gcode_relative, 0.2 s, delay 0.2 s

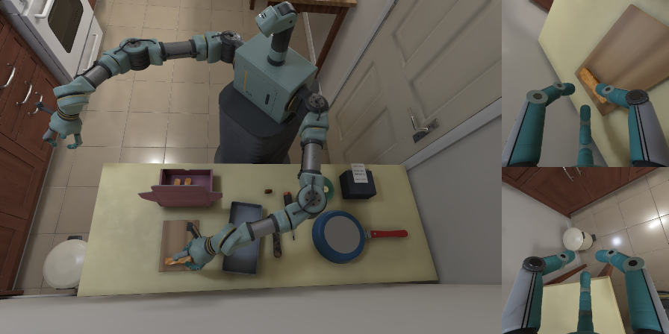R 754 -378 168, 50 -20 -84, -85 7 -52, 37, tips 0 -27 147, 23 13 147, -23 13 147. L 733 229 86, 56 -38 -74, -79 -51 -34, 37, tips 0 27 146, 23 -13 147, -23 -13 146. Base. Camera 702 383 1079, -36 -20 -91, -67 74 10

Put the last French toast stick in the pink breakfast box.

T1 G91 G1 X0.3 Y-0.3 Z-0.3 A0.0 B0.0 C0.0 S37.2
T2 G91 G1 X9.7 Y-7.2 Z-18.5 A0.0 B0.0 C0.0 S41.4
